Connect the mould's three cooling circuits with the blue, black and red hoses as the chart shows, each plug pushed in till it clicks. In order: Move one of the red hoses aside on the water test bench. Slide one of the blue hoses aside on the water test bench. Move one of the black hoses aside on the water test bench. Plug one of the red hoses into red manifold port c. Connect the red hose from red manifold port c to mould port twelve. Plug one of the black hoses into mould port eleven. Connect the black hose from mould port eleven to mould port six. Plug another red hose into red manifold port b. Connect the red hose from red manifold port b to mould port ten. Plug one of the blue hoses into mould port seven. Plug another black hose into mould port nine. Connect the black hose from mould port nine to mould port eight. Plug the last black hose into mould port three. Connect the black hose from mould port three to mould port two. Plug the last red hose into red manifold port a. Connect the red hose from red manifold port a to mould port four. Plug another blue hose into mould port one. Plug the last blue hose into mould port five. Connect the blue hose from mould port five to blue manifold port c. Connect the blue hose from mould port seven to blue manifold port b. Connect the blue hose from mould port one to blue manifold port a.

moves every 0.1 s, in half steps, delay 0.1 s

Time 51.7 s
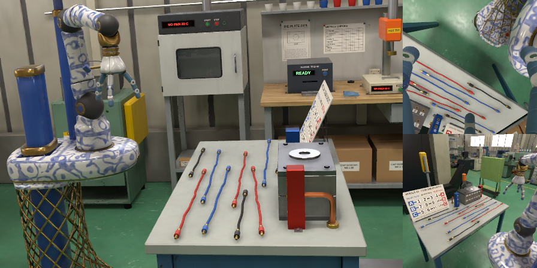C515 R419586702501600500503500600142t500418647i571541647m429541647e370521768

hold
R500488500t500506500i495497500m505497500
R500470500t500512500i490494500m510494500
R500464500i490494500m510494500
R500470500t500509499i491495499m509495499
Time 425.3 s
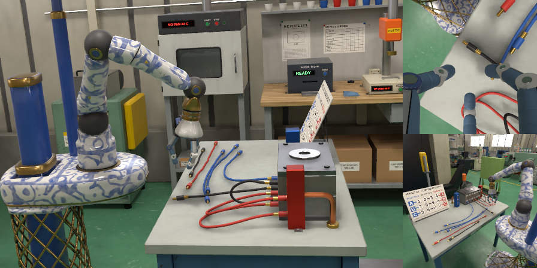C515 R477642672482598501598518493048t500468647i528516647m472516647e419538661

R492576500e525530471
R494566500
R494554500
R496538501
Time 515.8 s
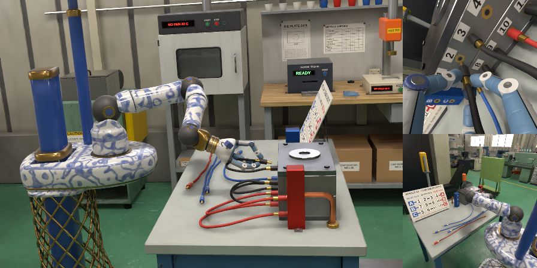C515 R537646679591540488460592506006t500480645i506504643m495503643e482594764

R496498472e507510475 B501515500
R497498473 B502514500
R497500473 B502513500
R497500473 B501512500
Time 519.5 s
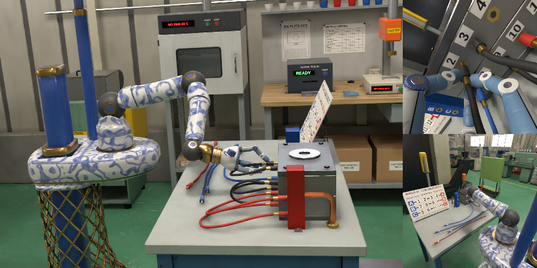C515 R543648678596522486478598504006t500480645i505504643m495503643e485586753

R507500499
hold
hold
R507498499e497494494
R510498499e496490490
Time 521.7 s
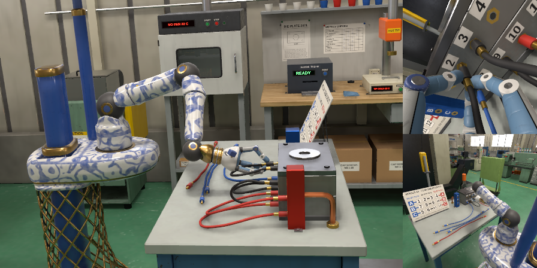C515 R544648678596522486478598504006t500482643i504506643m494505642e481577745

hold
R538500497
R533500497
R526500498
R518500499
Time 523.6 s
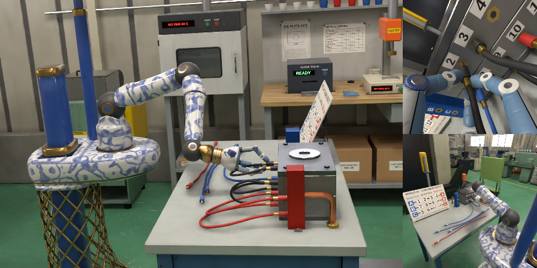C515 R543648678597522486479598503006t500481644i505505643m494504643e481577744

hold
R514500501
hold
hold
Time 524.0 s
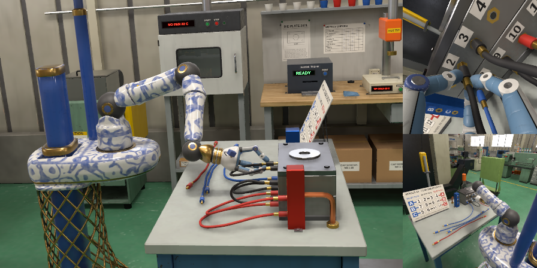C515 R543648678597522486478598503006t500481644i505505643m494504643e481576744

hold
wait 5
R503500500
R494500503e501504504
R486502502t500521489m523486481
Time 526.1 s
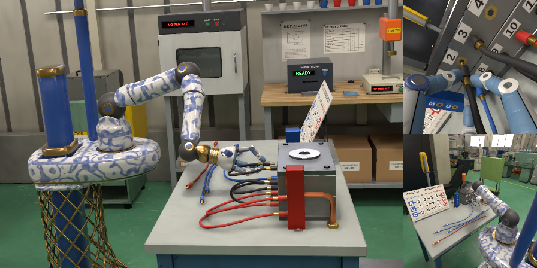C515 R541648679597523488478597503006t500480645i505505643m495504643e480576744

R511500498
R511500498
R511500498e505510506
R511498498e504508504
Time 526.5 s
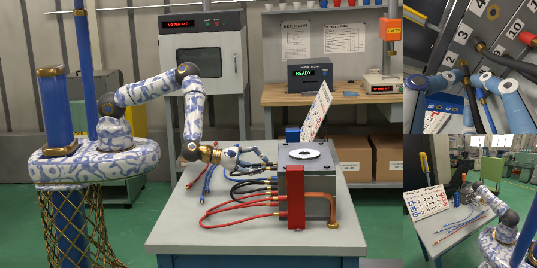C515 R543648679597523488478597503006t500480645i505505643m495504643e481577744

hold
hold
hold
R507500499
R511500498
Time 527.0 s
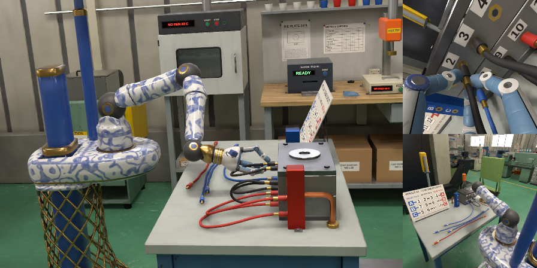C515 R544648678597523488477597503006t500480645i505505643m495504643e481578744

R516498496
R519498497
R519500497
R520498498
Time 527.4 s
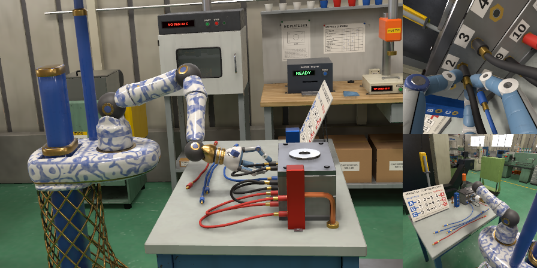C515 R545648678597523488477597503006t500480645i505505643m495504643e481578744

R524498497
R526500495
hold
hold
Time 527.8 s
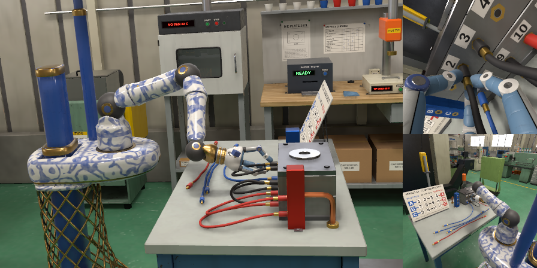C515 R546648678597523488477597503006t500481644i505505643m495504643e481578744

R526498495
R530498494
hold
hold
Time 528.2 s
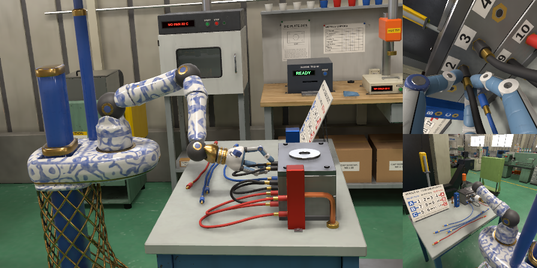C515 R547648678597523488477597503006t500481644i505505643m495505643e481578744

R516500496t500516492i482488486m518489486
R509500498t500505498i494496496m507496496
R506500497t500499500i500501500m500501500
Rt500499500i501501500m499501500
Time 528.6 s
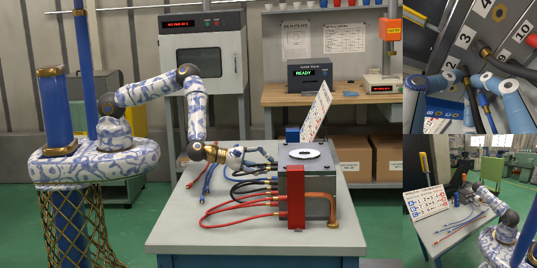C515 R547648678597523488478597503008t500479645i506506644m494505643e481578744

Rt500499500i501501500m499501500
R507496499t500499500i501500500m499500500
R499478501
R487460504t500498500i501501500m499500500e492470515
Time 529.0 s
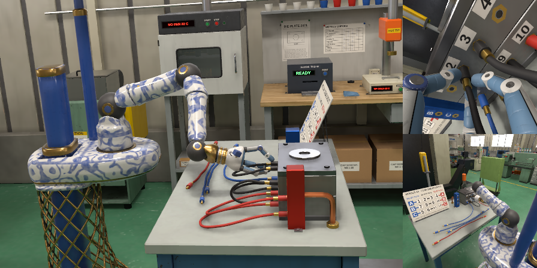C515 R547647678597523488477597504014t500478645i508508644m491508645e480576744

R471446519496498501500t500491501i513506501m487504501
R457442536490496504500t500487501i519507499m482506499
R454454545477488510500t500490501i518508500m483508501
R460466542464482520500t500496501i511504501m490505501
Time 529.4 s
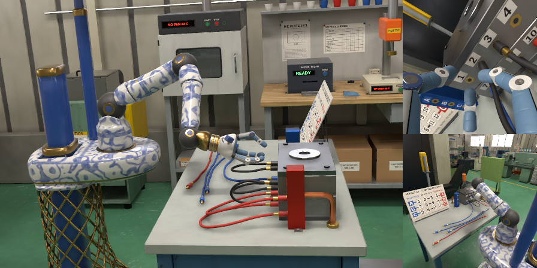C515 R539636685596525489474596494044t500467646i525515645m475514645e477566752

R467474535457480524500t500501500i503501501m497502501e489476556
R473478530454478524500t500502500e495488556
R480484529454476524500
R483490532455476522500
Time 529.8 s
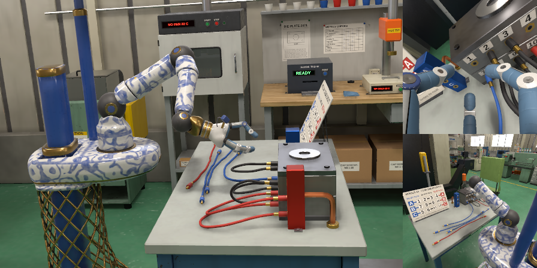C515 R533632692592539493462582457048t500468646i528516646m472516646e475562764

R487494536457474524500
R491496538458470522500e498506551
R494498538459470521500e498512551
R497498538459470521500e496512552
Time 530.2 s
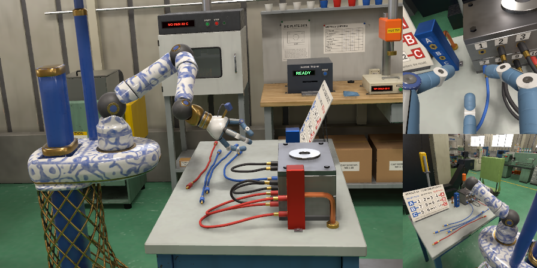C515 R530631700585552497463556426048t500468646i528516646m472516646e474562775

R496496539459468521500e495514548
R494498541461466520500e494514544
R494498538462464518500e494514541
R494498538464462517500e496516539
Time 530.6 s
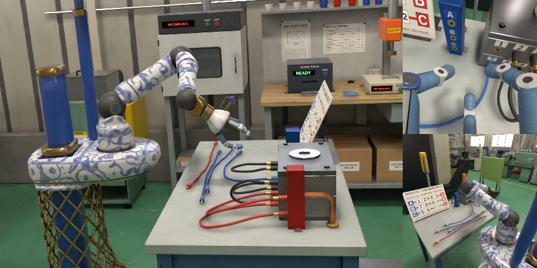C515 R528631709577564500478526406048t500468646i528516646m472516646e473565786

R496498539465462518500e494518541
R496498539465462518500e493518542
R494498538464462517500e490518542
R494500535465462516500e490520542
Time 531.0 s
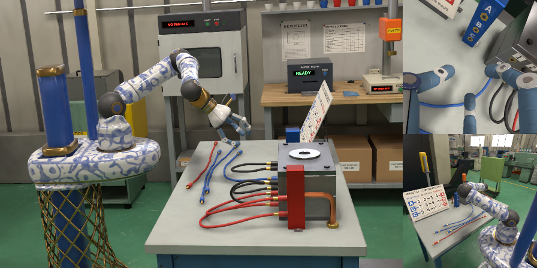C515 R527631717567574501506497400048t500468646i528516646m472516646e471569795

R496500537465462516500e488522541
R494498538465462516500e485522543
R496498539467460514500e486522540
R496498539468458516500e486522538
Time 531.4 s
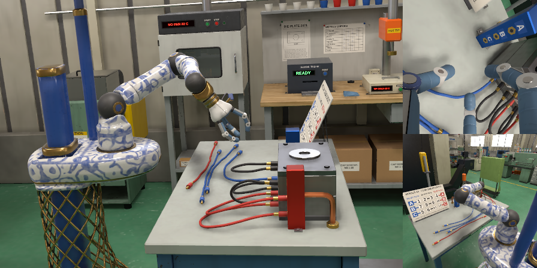C515 R525631726558581499536473411048t500468646i528516646m472516646e468574805

R496500537468458516500
R494500538470456517500
R494498538472456517500
R496498537472456517500e485520528
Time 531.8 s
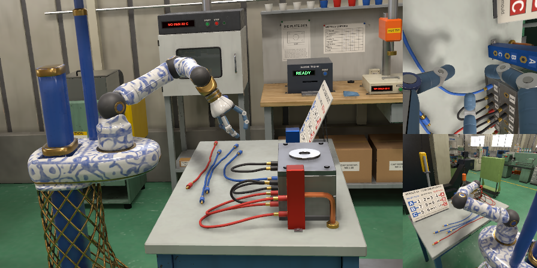C515 R524631734549587497566461436048t500468646i528516646m472516646e464578812

R496498537472456517500e485522528
R494500538475456517500e485516525
R494500538478454517500e485512522
R494500538479452519500e485510519
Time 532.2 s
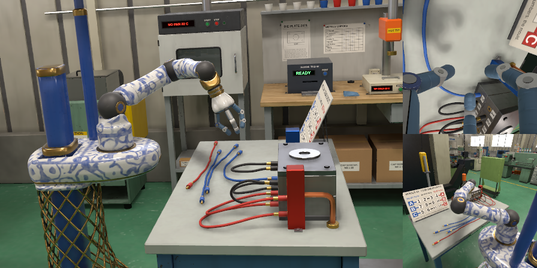C515 R522631742538592494588462471048t500468646i528516646m472516646e460582818

R494500538479454519500e485508516
R496498537479454519500e485506516
R494498538481452520500e487506515
R494500538484452521500e488506514
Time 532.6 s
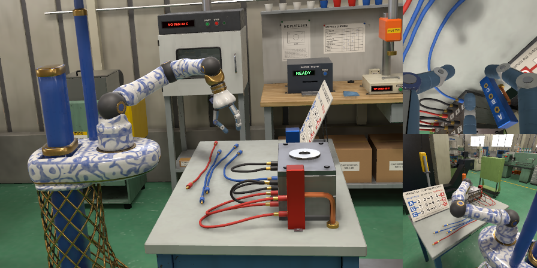C515 R521631751527596491596474510048t500468646i528516646m472516646e457583822

R496500537486452521500e488502511
R494500538486450521500e488498508
R494500538488450519500e488502511
R494500538489452521500
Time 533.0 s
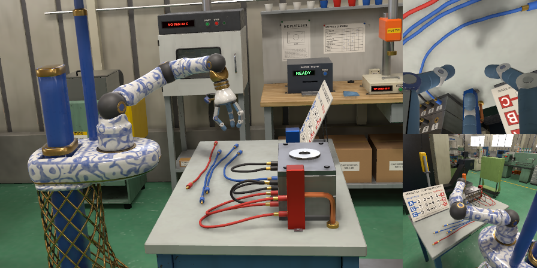C515 R519631759516598489588491548048t500468646i528516646m472516646e454584824

R496500537491452522500
R496498537492450521500
R494498538495450521500e493496504
R494500538496450522500e497502503
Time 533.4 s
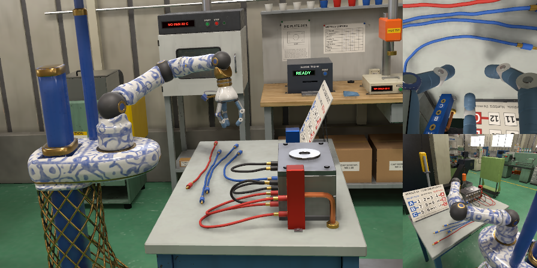C515 R518631767505599486564507577048t500468646i528516646m472516646e452583826

R496500537496454522500
R494500538496458520500
R492500545498470513500
R491500552500482508500e481504515
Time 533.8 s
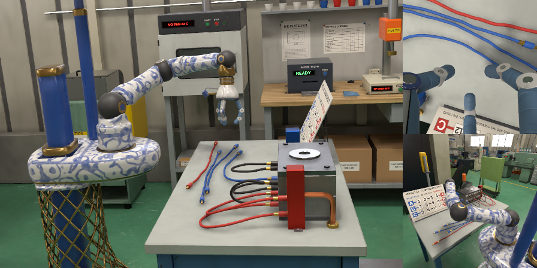C515 R516631776495599484536517592048t500468646i528516646m472516646e449582827

R492500545
R496500534
R496498517500500500500
R498498504
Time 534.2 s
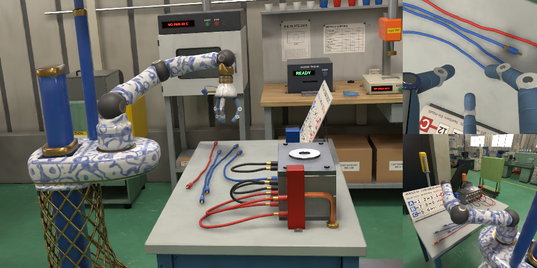C515 R515631784494598483532518593048t500468646i528516646m472516646e446583830

hold
hold
R500500500 B499498500
B498493500
B495486500
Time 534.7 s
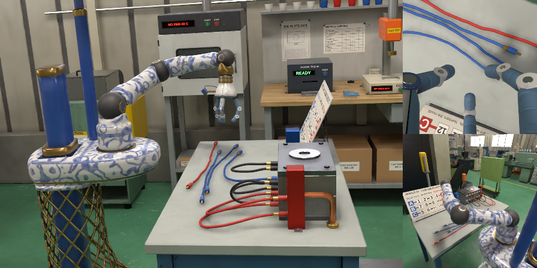C515 R515631783494598483532518593048t500468646i528516646m472516646e446583828

B492479500
B490472500
B488466500
B486460500
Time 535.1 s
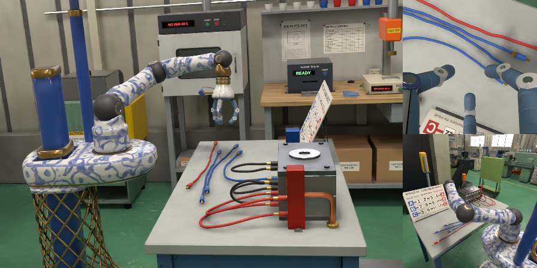C515 R511631773494598483532518593048t500468646i528516646m472516646e441583816

B484456500
B483452500
B482449500
B481448500
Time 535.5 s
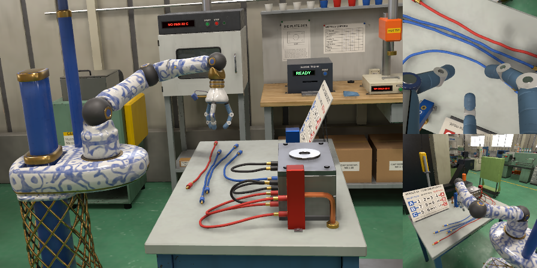C515 R503631753494598483532518593048t500468646i528516646m472516646e433583796

B481449500
B482450501
B483451501
B484454500
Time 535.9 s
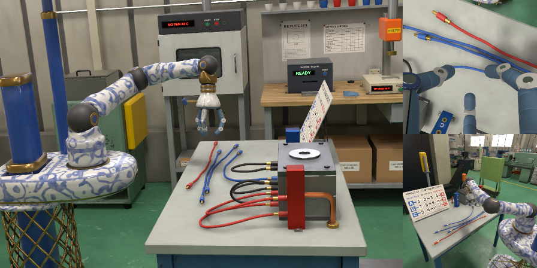C515 R495631731494598483532518593048t500468646i528516646m472516646e425583774

B485458500
B487463500
B489469500
B491476500
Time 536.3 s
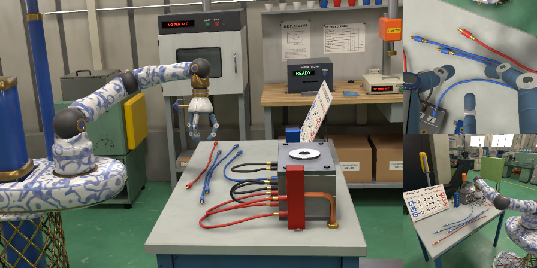C515 R488631714494598483532518593048t500468646i528516646m472516646e419583758

B494483500
B496490500
hold
hold
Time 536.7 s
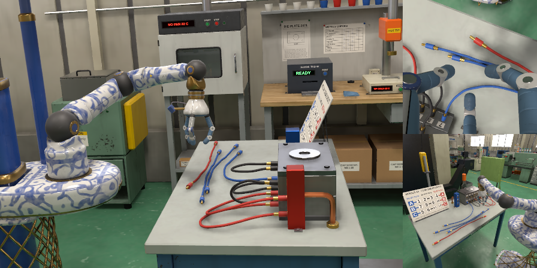C515 R486631707494598483532518593048t500468646i528516646m472516646e417583753

hold
hold
hold
hold
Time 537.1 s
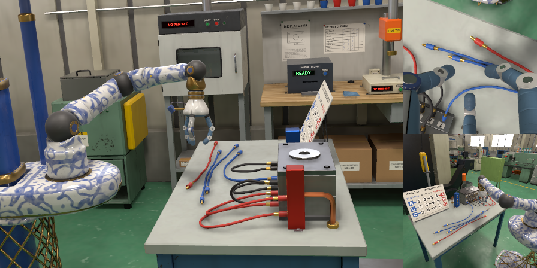C515 R486631707494598483532518593048t500468646i528516646m472516646e417583753

R497516500
R494534500
R493550501
R492564500e495536513
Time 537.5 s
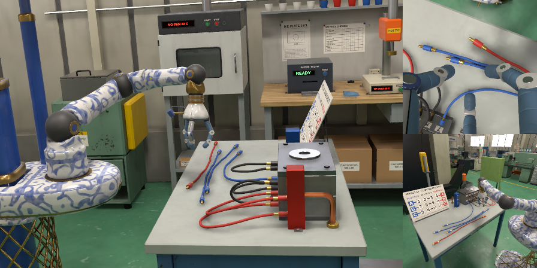C515 R485638707494598483532518593048t500468646i528516646m472516646e416585754

R490572501e494542514
R489574500e492538512
R490566498e491532511
R492554500e494530508
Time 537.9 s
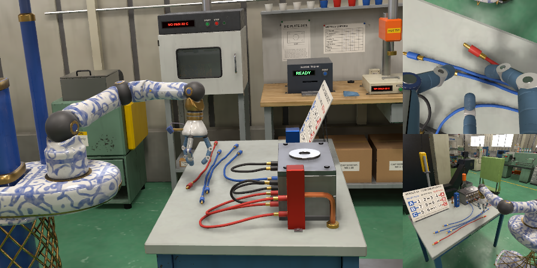C515 R483653707494598483532518593048t500468646i528516646m472516646e415594757

R493540501
R496526501
R499512501501502499500
R500502500
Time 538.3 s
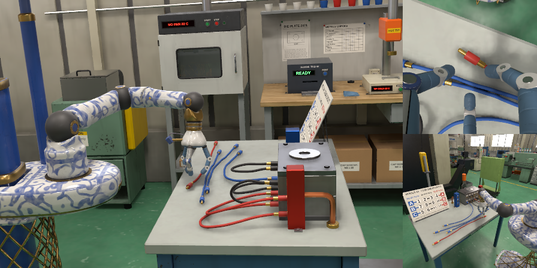C515 R482660708494598483533517593048t500468646i528516646m472516646e414597758

R500500500500500500500
hold
R499502499
R492510500
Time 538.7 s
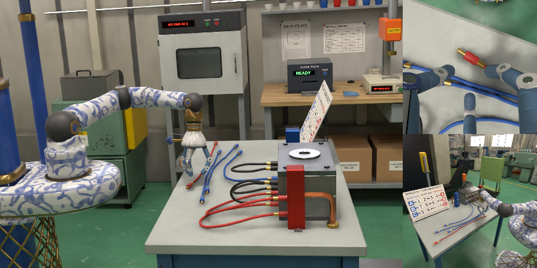C515 R482660708494598483533518593048t500468646i528516646m472516646e414597758

R486522502
R484532504
R486536502e488524508
R491528502
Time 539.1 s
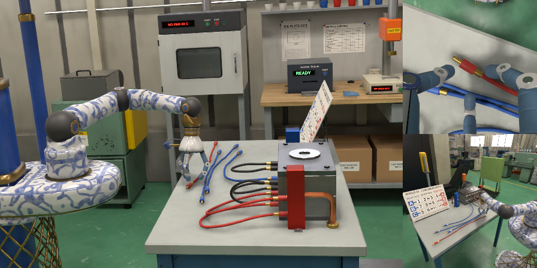C515 R478667708494598483533518593048t500468646i528516646m472516646e411600759

R497518500
R499508499
hold
hold
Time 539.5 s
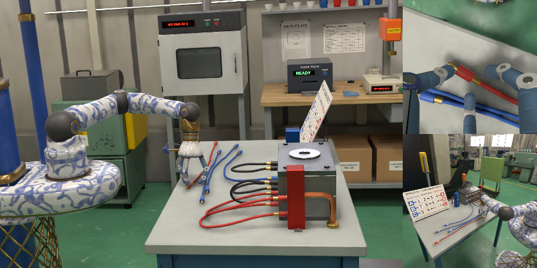C515 R478669708494598483533517593048t500468646i528516646m472516646e411601760

R500502500
R500508500
R499510499
R499510499
R500508500
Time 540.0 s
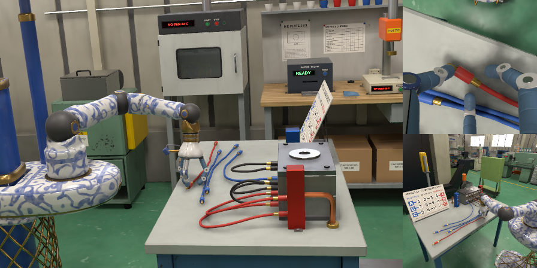C515 R478670708494598483533518593048t500468646i528516646m472516646e411602760

Rt500501501
R500506500
Ri500500501
hold
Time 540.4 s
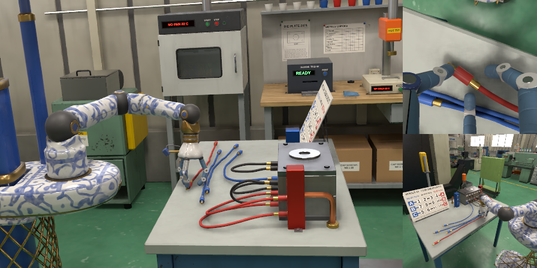C515 R478671708494598483533518593048t500467647i528516646m473516646e411602760

Rm500500501
R500508500t500503500
Ri500501501
Rt500503499
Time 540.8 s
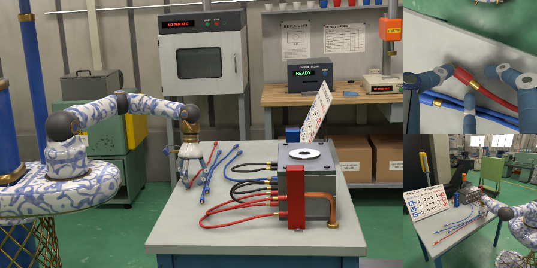C515 R478671708494598483533518593048t500467647i527516646m473516647e411602760

hold
Rt500503499
R500508500m499501500
Rt500502500i501501501
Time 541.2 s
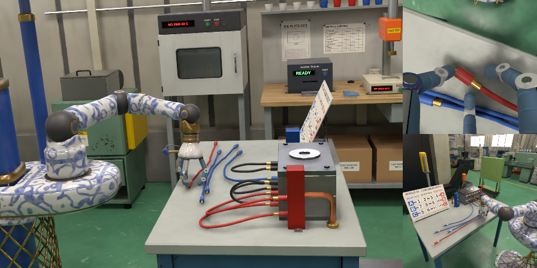C515 R478671708494598483533517593047t500469646i527515647m473515647e411602760

hold
Rt500501500
hold
Ri501502501
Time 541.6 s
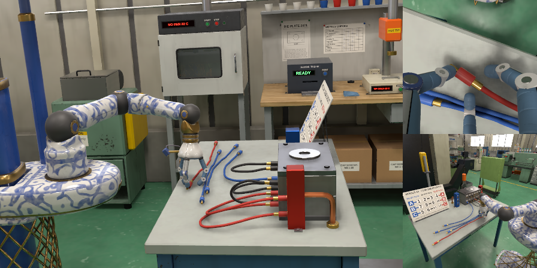C515 R478671708494598484533517593046t500470646i527515647m472516646e411602760

hold
Ri500501501
R501508501499500501500i495497500m505498500
R501508501496500501500t500499500i490494500m510495500
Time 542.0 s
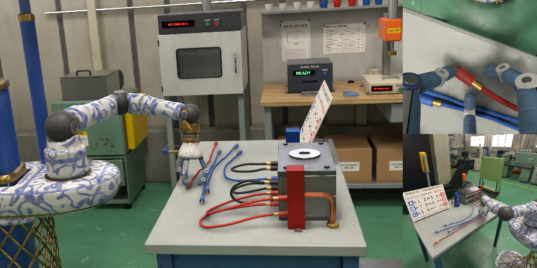C515 R478671708494598484533518593046t500469646i527515647m472516646e411602759

R500508500493500501500i489494500m510495500
R500506500494500503500i489495500m510495500
R501506501494500503500i490495500m510495500
R501504501494500503500i498500500m505497500
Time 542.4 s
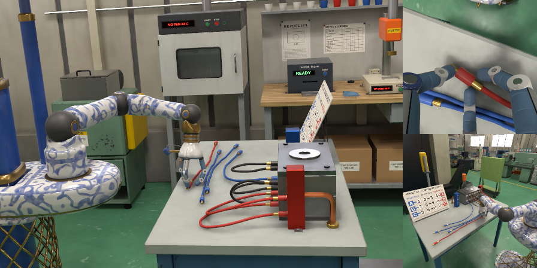C515 R478671708492598480533522592030t500469646i516508646m483510646e411604760

R499504501494500503500t500505499i497499498m502499498
R500504500494500503500t500508498i494497496m504498496
R500504500494500503500t500510497i492496495m506497495
R500502500494500503500i493496496
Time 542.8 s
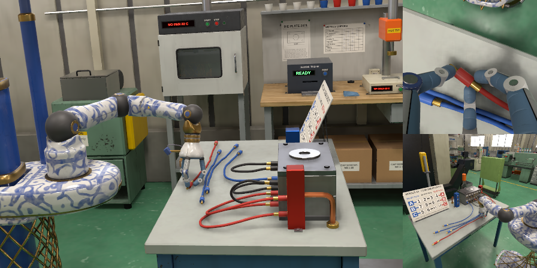C515 R478671708491596475532527591024t500470646i513508645m487508645e411605760

R501500501491500502500i493495496m506496497
R503498503487500504500t500508498
R501498504481500506500e496526501
R501498504476500509500
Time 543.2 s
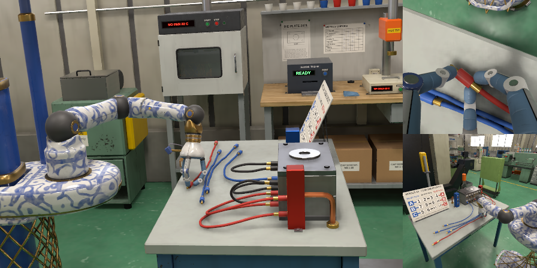C515 R478671709488594467531535588023t500471646i512508645m487508644e410609760

R503498506471500510500
R503498506468500510500
R503498506467500511500e506542492
R503500506468500513500
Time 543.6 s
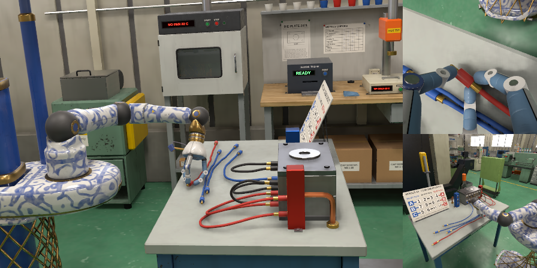C515 R478670709481583447528556578023t500471646i512508645m487508644e410616759

R501502504468500513500
R501502504467500511500e515518489
R501500504467500511500t500503499i493498497m507498497e519508488
R501500504468500513500e522508485
